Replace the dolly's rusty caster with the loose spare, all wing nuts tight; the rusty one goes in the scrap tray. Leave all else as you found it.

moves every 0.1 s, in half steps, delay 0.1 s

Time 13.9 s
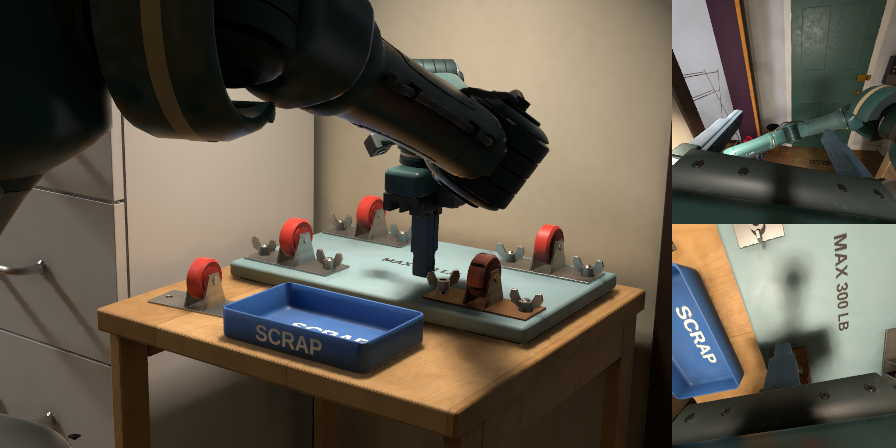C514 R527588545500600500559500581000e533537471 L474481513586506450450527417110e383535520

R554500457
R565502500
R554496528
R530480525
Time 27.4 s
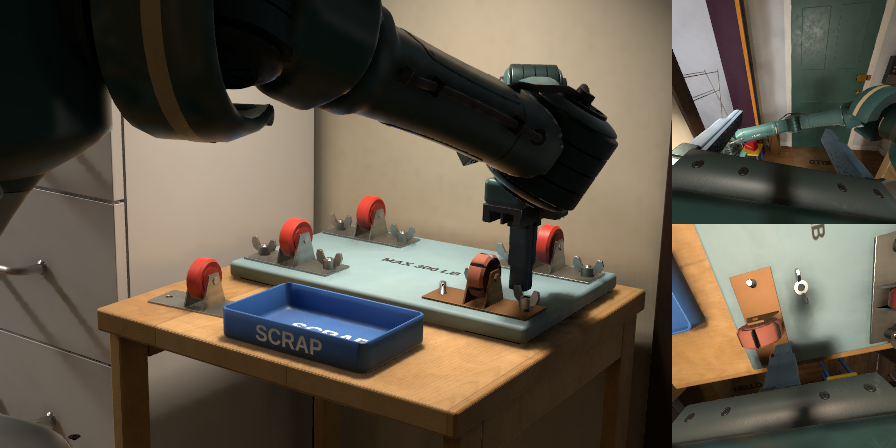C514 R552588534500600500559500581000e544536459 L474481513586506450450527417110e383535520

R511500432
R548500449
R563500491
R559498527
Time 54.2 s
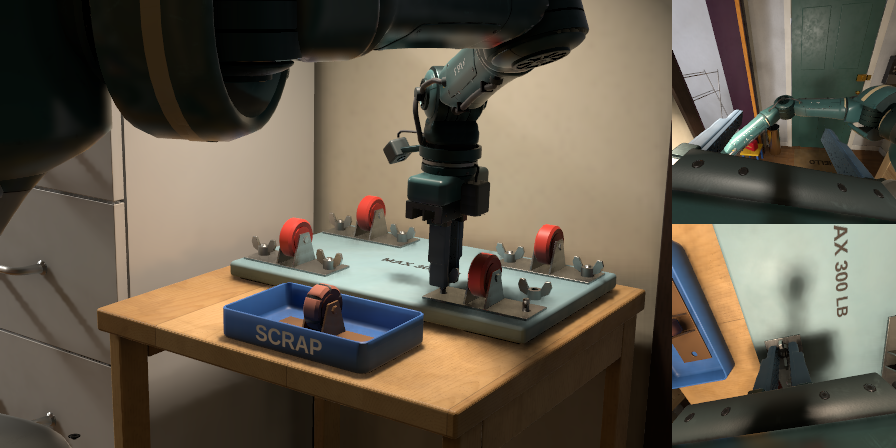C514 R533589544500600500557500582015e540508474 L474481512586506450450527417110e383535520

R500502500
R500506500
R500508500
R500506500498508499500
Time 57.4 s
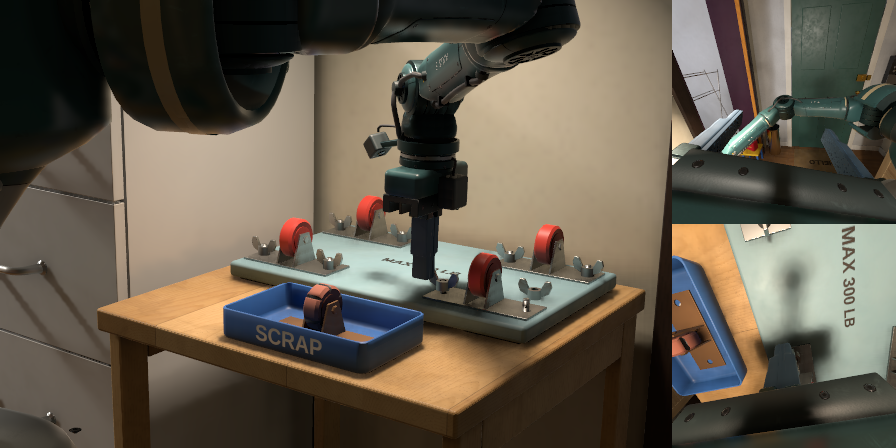C514 R527588547500600500558500581000e539507475 L474481512586506450450527417110e383535520

R569500507
R564502466
R533502437e557478446
R491500431e554470443
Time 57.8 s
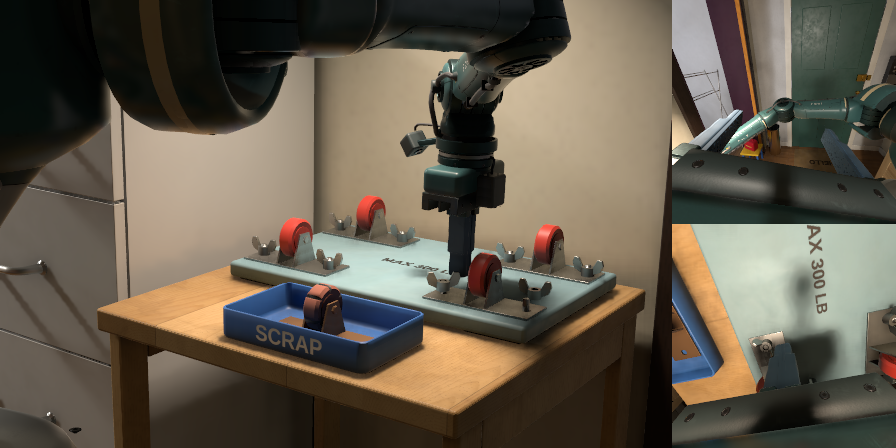C514 R539588546500600500558500581000e538510476 L474481513586506450450527417110e382535520

R450500450e530476469
R429500486
R437502532
R467500563
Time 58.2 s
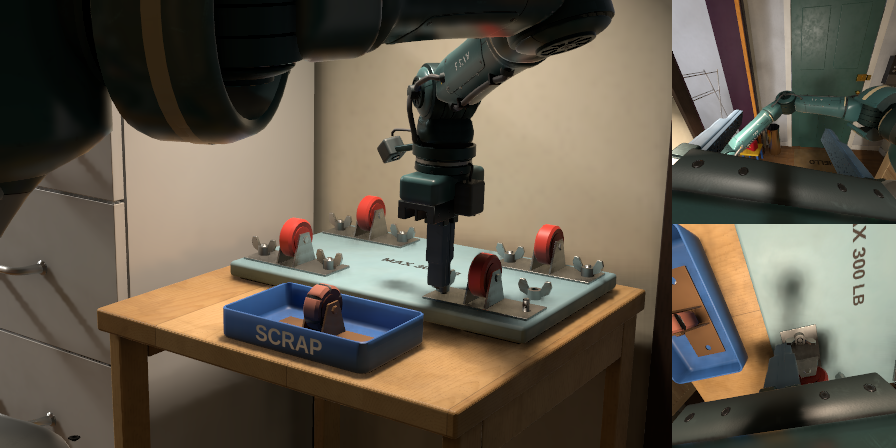C514 R530588539501600500558500581000e544505469 L474480512586506450450527417110e383535520

R510500567
R550500552
R568500511
R565502469
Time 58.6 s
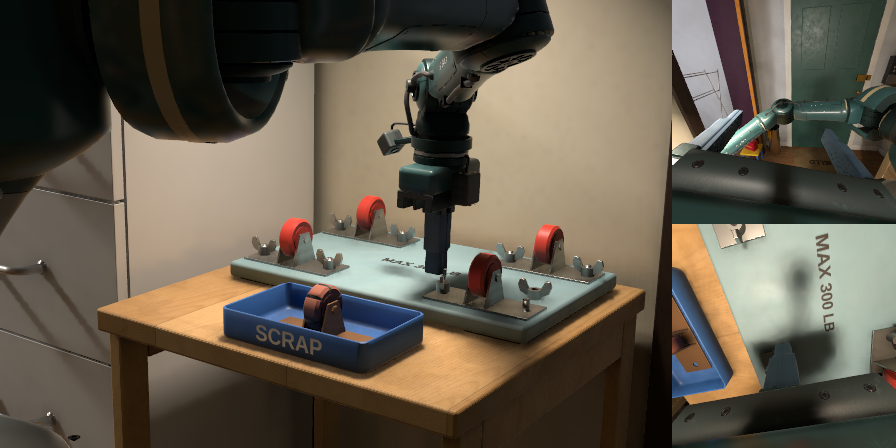C514 R535588550499600499558501581000e535510479 L474481513586506450450527417110e383535520

R534502439
R493500429
R452500451
R430500482
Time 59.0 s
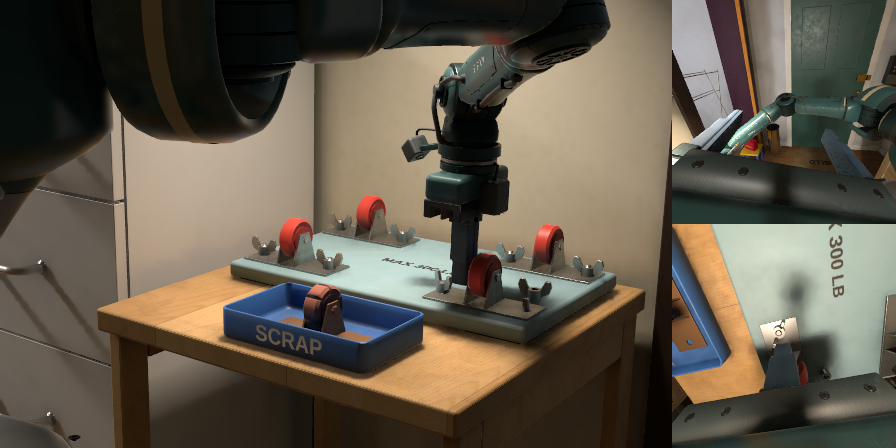C514 R537588539500600500558500581000e544507470 L474481512586506450450527417110e383535520

R437500530
R465500563
R505500568
R545502553
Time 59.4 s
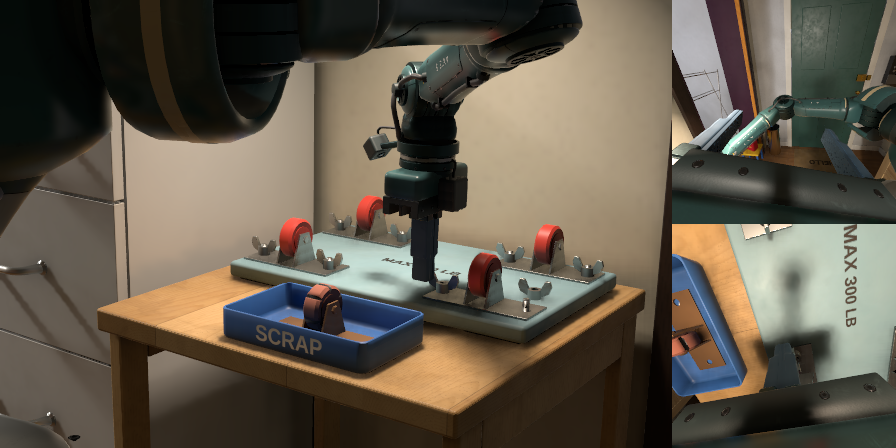C514 R527588546500600499558500581000e539507475 L474481512586506450450527417110e383535520

R566500515
R566502473
R538500440
R498500429e557472441
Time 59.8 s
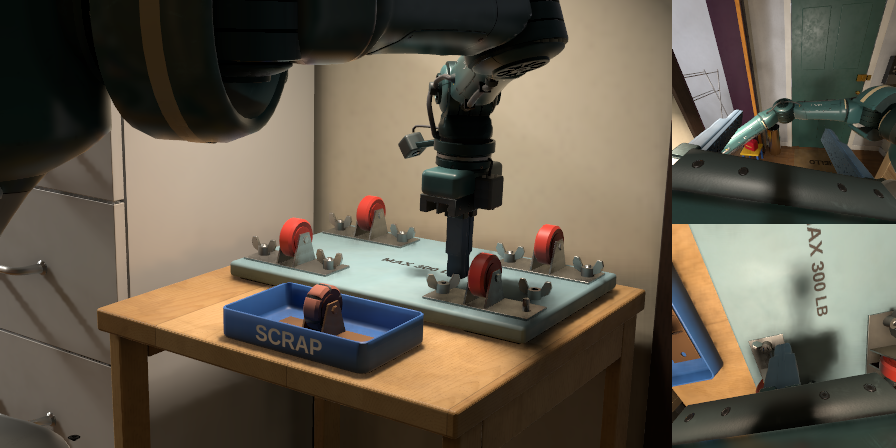C514 R539588547500600500558500581000e537510477 L474481513586506450450527417110e383535520

R456500452e530472469
R439498482498498499500e502484501
R452484501499490502500
R480470505499482502500
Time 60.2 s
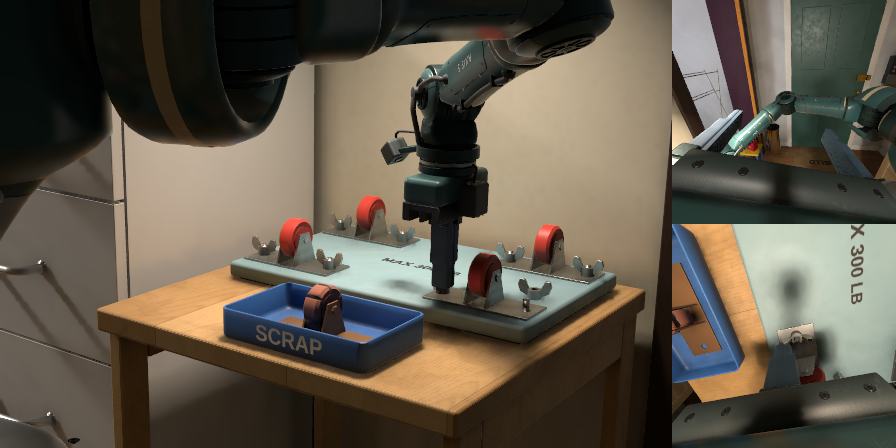C514 R531588539501600500557500582000e544505469 L474480512586506450450527417110e383535520

R498476501
R500492500500496500500
hold
hold
R509500513500466500524
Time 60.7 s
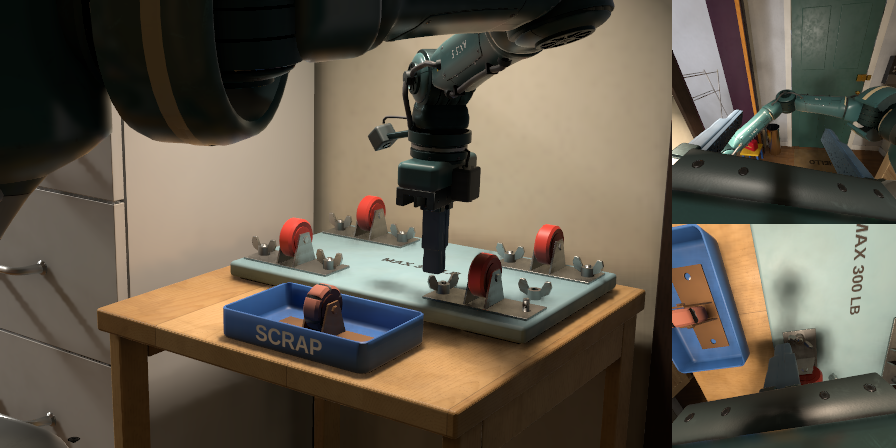C514 R530584539500600500551500586000e544504469 L474481512586506450450527417110e383535520

R517500526500430500500
R517504528500410500500
R513508520502402501500
R507516510502408501500
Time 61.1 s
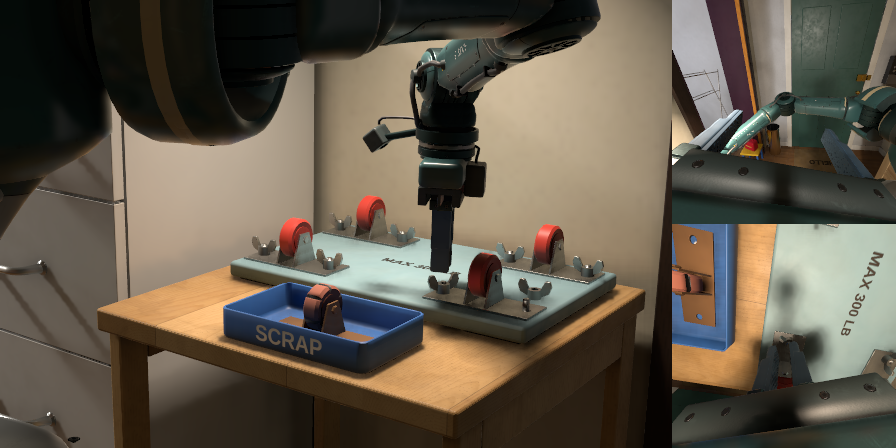C514 R533585544500600500502500600024e541507473 L474481513586506450450527417110e383535520

R503526503501426498500
R500528500501456498500
R500524500500484500500
R500514500
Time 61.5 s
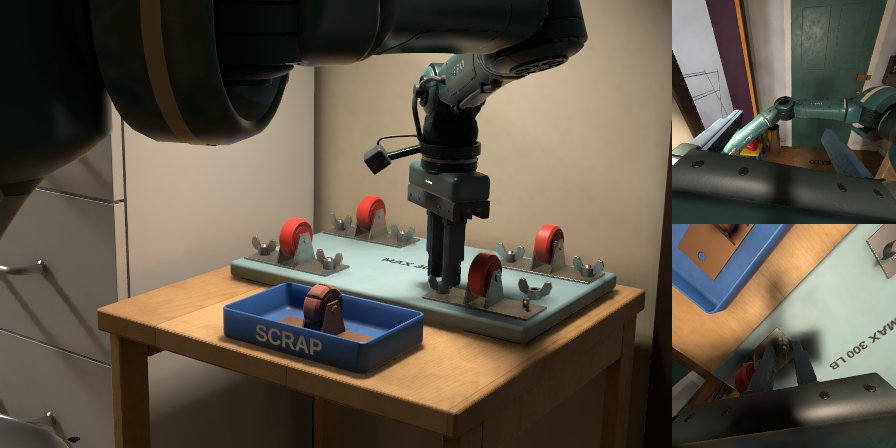C514 R533589544500600500459500591024e540510474 L474481512586506450450527417110e383535520

R500508500500500500476
hold
hold
hold
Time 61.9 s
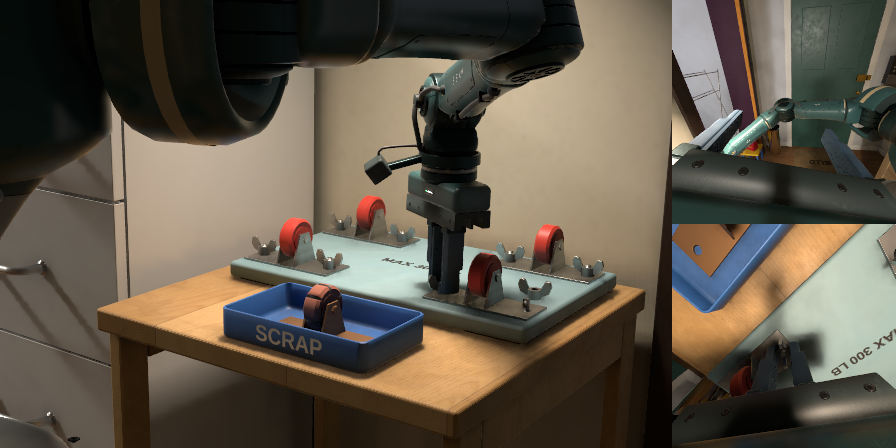C514 R533591544500600499458501591016e540511474 L474480512586506450450527417110e383535520

R500500500502508501500
R500500500500542500500
R500500500500578500500e499492504
R500500500500596500500
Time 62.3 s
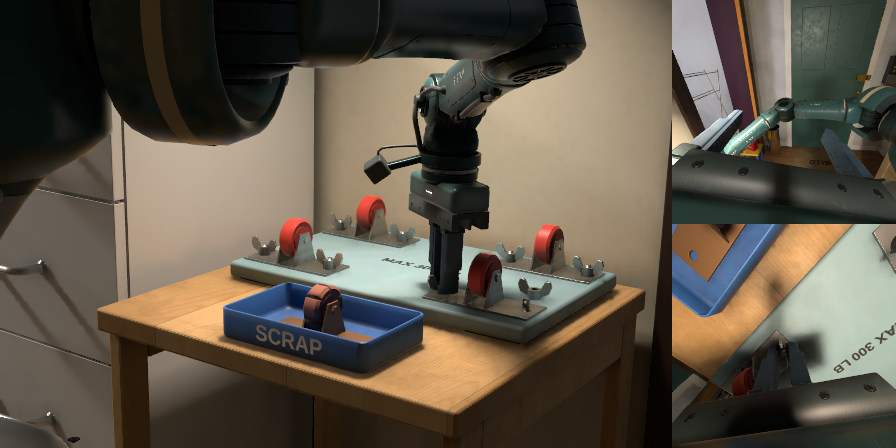C514 R533591544500600500469500595015e540511474 L474481512586506450450527417110e383535520

R499500502500600500500
R499500502500600500500
R499500502498602499500
R499500502498602501500
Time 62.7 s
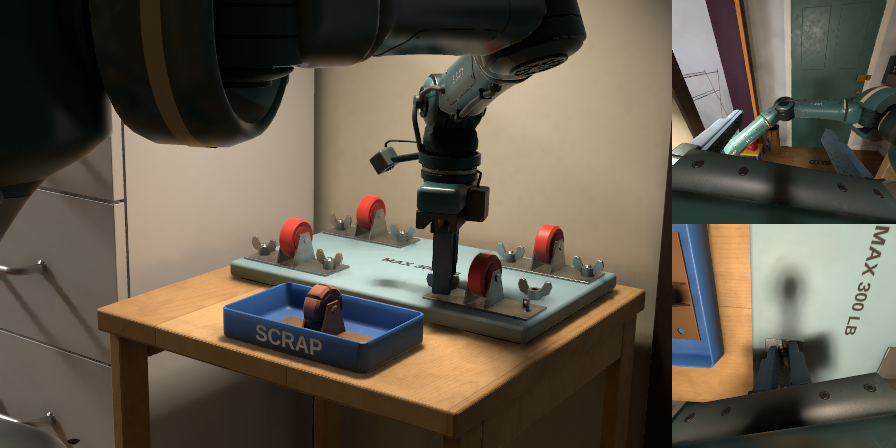C514 R533591544500600500548500588015e540509474 L474480512586506450450527417110e383535520

R501500502500598500500
R502500501500586500500
R502500501500568500500e497488503
R502500501500540500500
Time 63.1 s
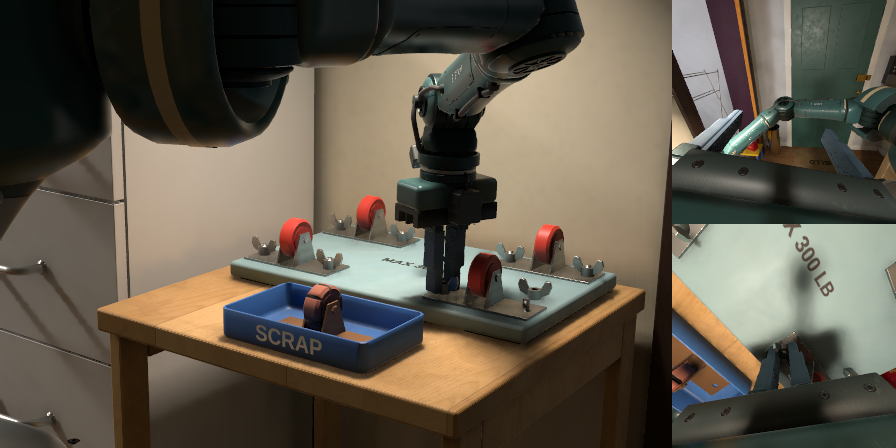C514 R533591544500600500589500545014e540509474 L474480512586506450450527417110e383535520

hold
hold
hold
R502498501500486500515
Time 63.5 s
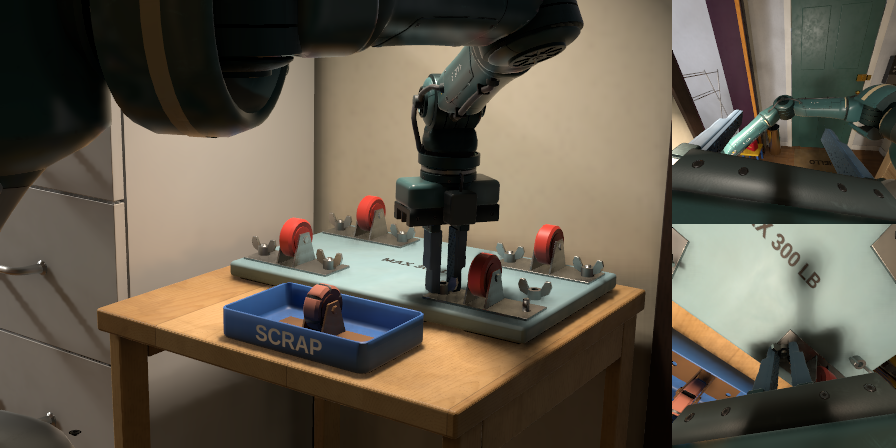C514 R533591544500600500594500533015e539508475 L474481512586506450450527417110e383535520

R502494501500466500517
R500472500500466500500
R500448500500478500500
R506430500500476500500
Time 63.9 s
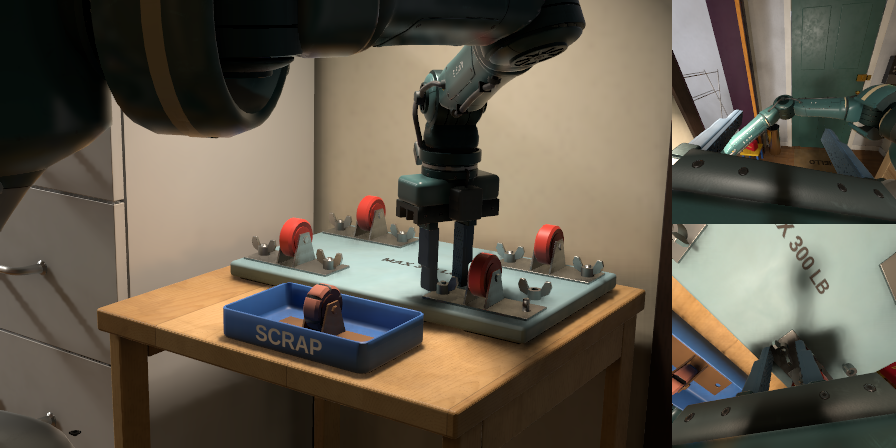C514 R533589544500600500586500550032e540507474 L474481513586506450450527417110e383535520

R515428498500468500500
R542444498500462500500
R568466497500460500500
R580490496500460500500
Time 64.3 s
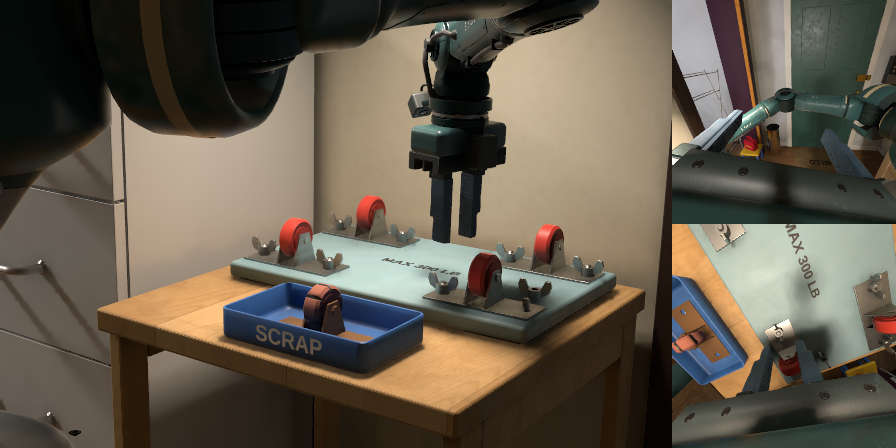C514 R540574544500600500571500571032e543501470 L474480512586506450450527417110e383535520

R578510496500462500500
R566528496500466500500
R551536498500472500500
R534536499501476498500
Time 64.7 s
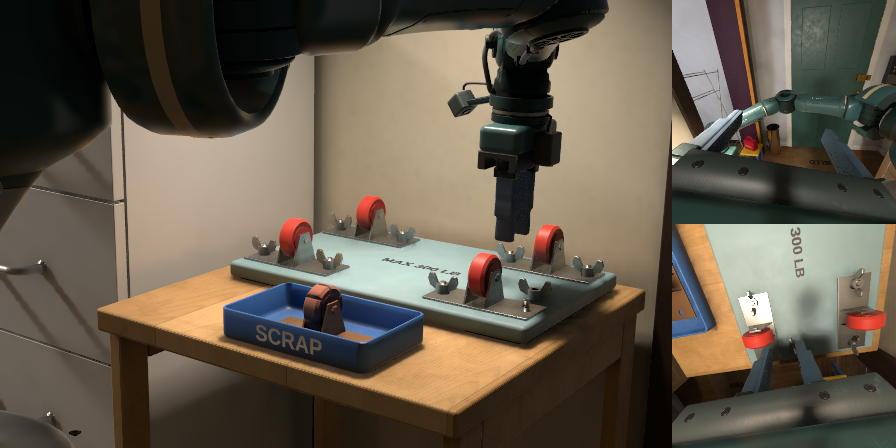C514 R555577543499600500549501587032e543506471 L474481512586506450450527417110e383535520

R521532500501482498500
R509518498500490500500
R502506499
hold
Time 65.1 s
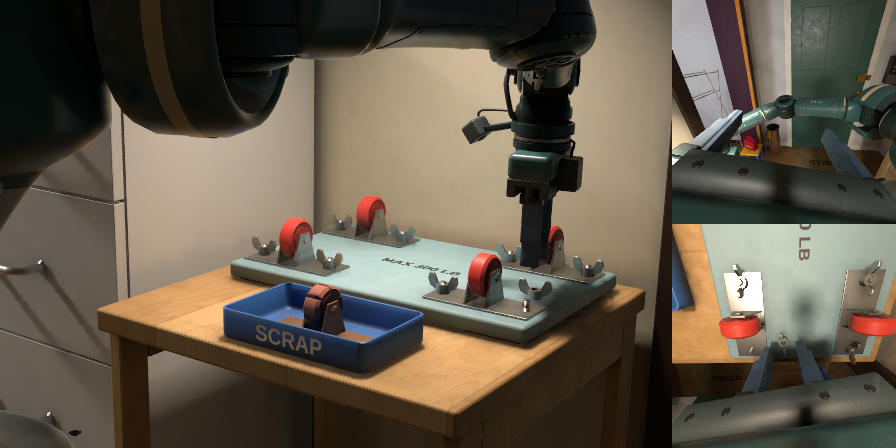C514 R559582543500600499540501592032e542509472 L474481512586506450450527417110e383535520

hold
hold
R503524497501504498492
R506544495500506500500
R506550495500504500500
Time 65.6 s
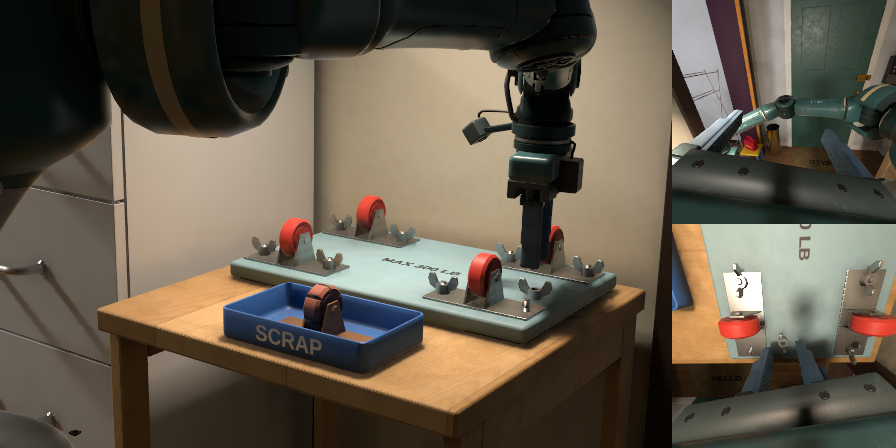C514 R559585542500600500541500591026e541511472 L474480512586506450450527417110e383535520

R502538499
R498522499
R498508501500500500475
R500504500
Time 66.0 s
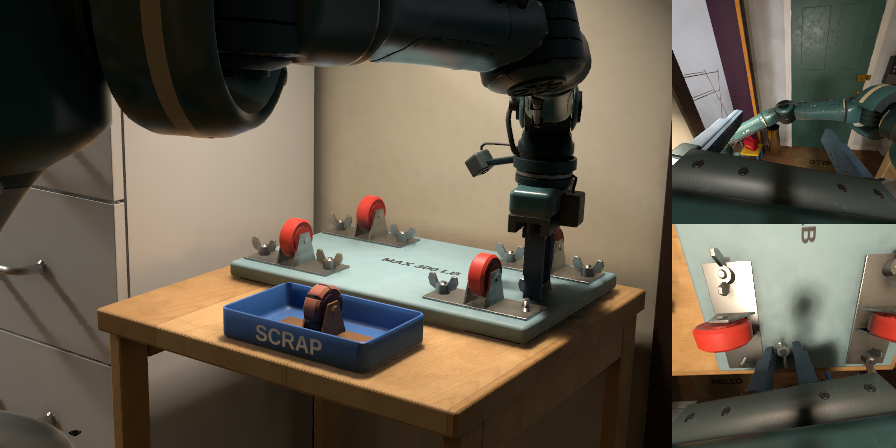C514 R559592542500600500542500591020e540514473 L474481512586506450450527417110e383535520

hold
hold
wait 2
R501476498500496500500
R498452493500492500500
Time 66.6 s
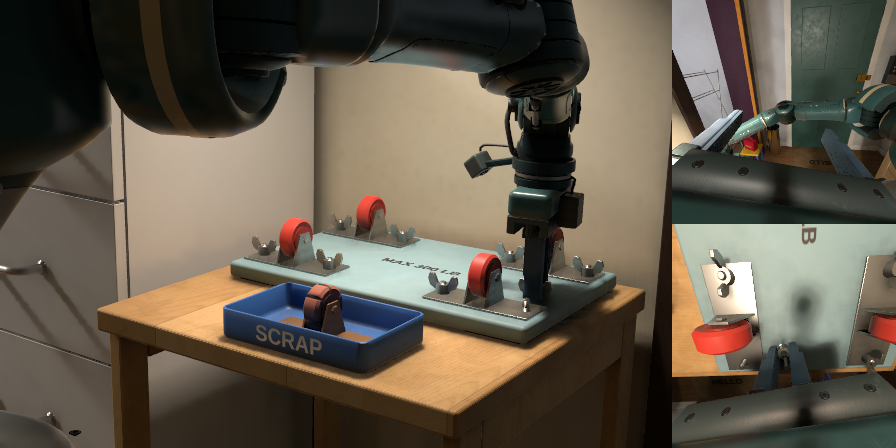C514 R559592542500600500542500591015e540514473 L474480512586506450450527417110e383535520

R492446477500488500500
R484456460500486500500
R482472453499486502500
R484486456499486502500
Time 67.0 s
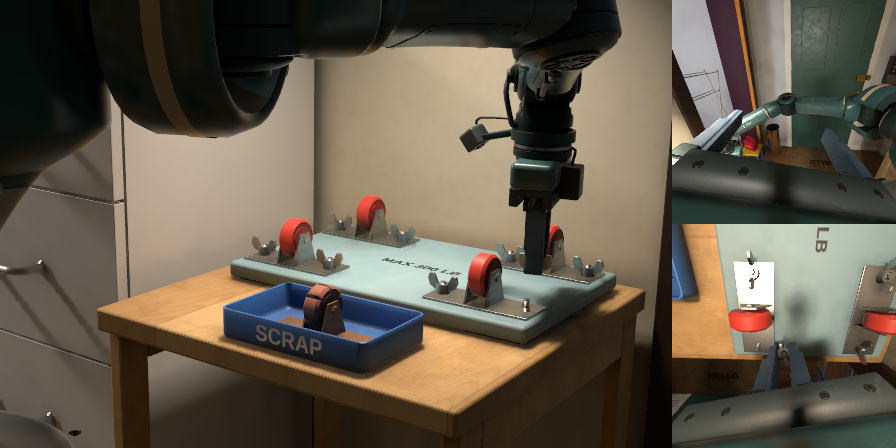C514 R558583537501600500535500594015e547507466 L474481512586506450450527417110e383535520

R485494465499490502500
R491494474500492500500e513486477 Le499500502
R496496486
hold
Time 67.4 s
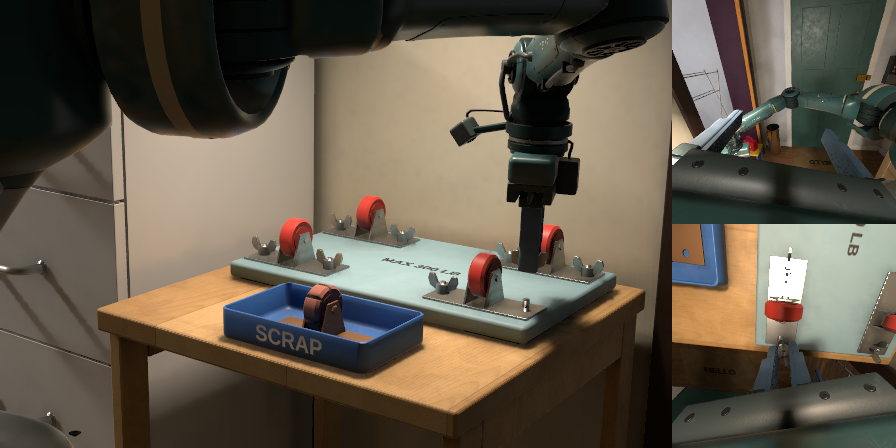C514 R555580529500600500526500596015e553503457 L474481512586506450450527417110e383535520

hold
hold
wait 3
R499524498
R499544496
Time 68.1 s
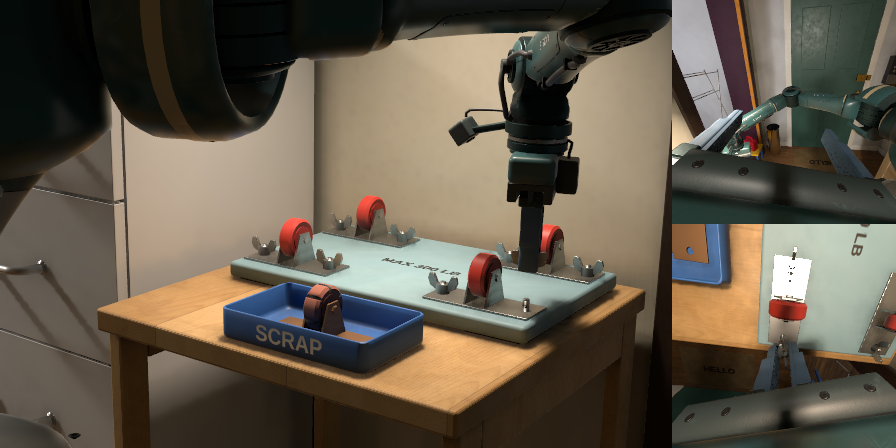C514 R555580529500600500526500596015e553503457 L474480512586506450450527417110e383535520

R501540496
R500522500500504500500
R500512500500518500500
R500510500500534500500
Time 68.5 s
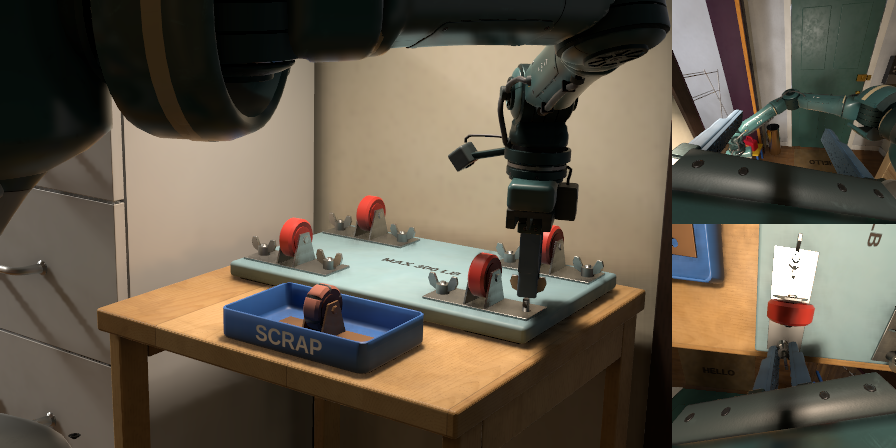C514 R555588529500600500529500596015e552506458 L474481512586506450450527417110e383535520

R500508500500544500500
R500504500500546500500
R500502500500530500500
hold
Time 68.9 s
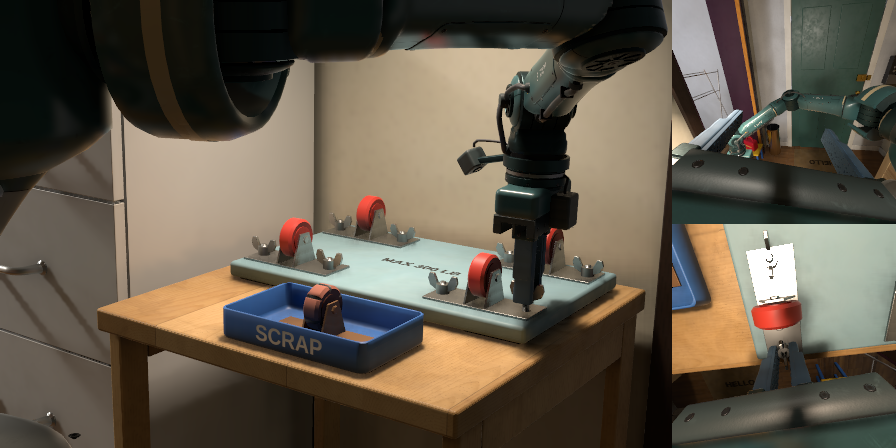C514 R555589529500600500554500584015e552507458 L474481512586506450450527417110e383535520

hold
hold
R500502500
R500506500
R500508500
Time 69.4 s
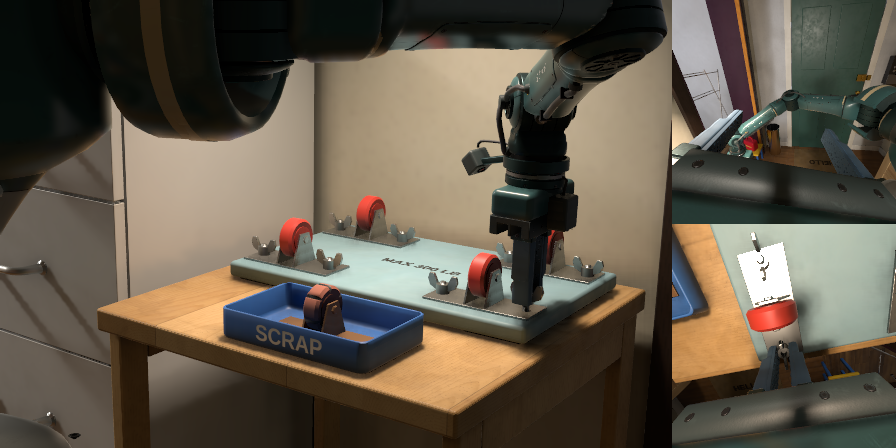C514 R555590529500600500558500581015e552507458 L474480512586506450450527417110e383535520

R500506500500508500500
R500504500500546500500
R500504500498588501500
R500504500498610501500e497490503
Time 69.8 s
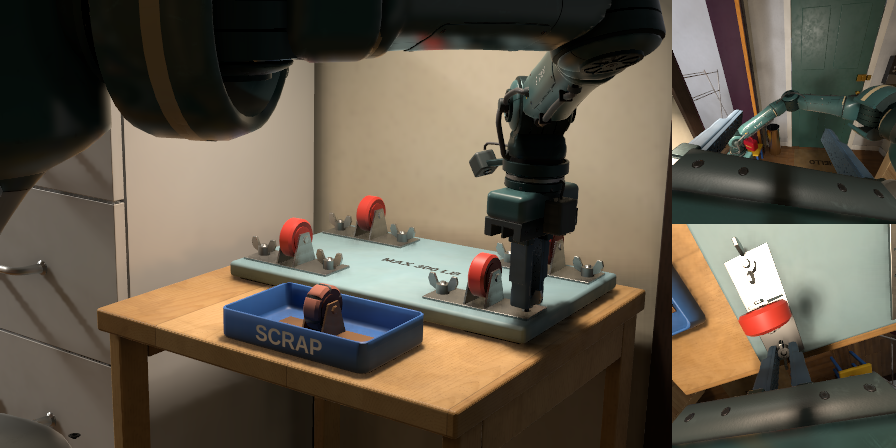C514 R555590528500600500581500559015e552507458 L474480512586506450450527417110e383535520

R500504500498606499510
R500504500498568499500
R500502500500524500500
hold
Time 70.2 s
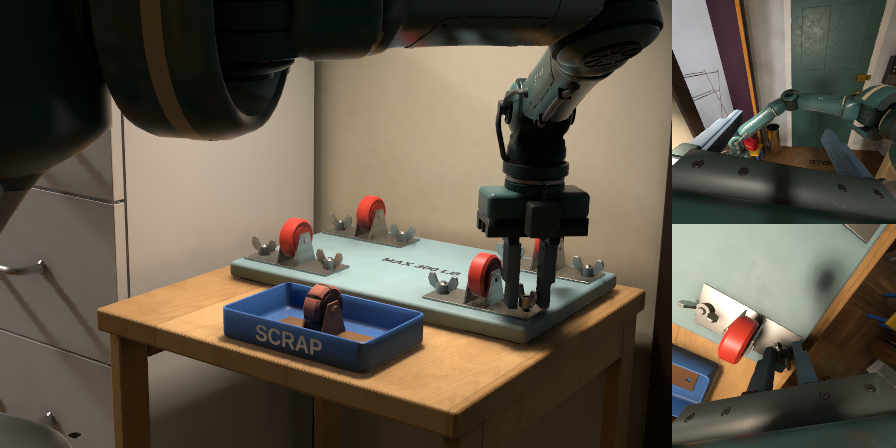C514 R555591529500600500599500512025e551506459 L474481513586506450450527417110e383535520

R500494500500494500500
R499472502500462500500
R498452501500426500475
R487460496502408501500
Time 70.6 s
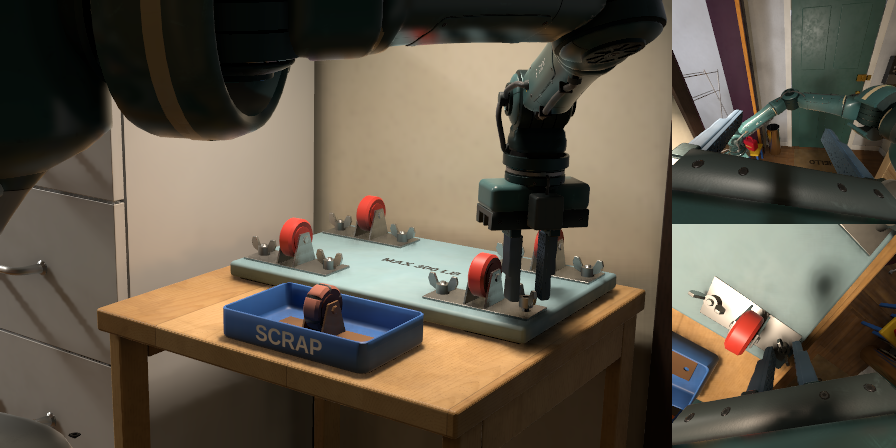C514 R555587529500600500595500530024e552505459 L474481513586506450450527417110e383535520

R475484493500410500500
R471500498500428500500
R473506507500452500500
R483518516500476500500
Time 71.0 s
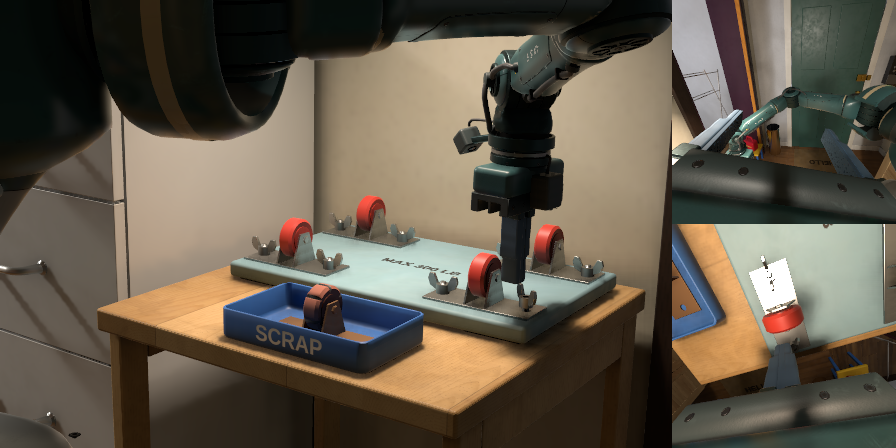C514 R549584528500600500560500580000e552504457 L474481512586506450450527417110e383535520

R499526525
R528520533
R552508536
R563502506
